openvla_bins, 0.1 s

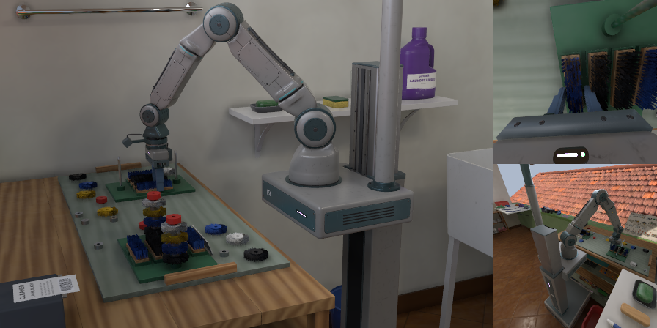R -272 66 1850, 1 96 27, -37 -24 89, 35. Base. Camera 1465, -2 -97 -26

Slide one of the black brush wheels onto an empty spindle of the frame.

128 117 125 128 128 128 81 128 128 128
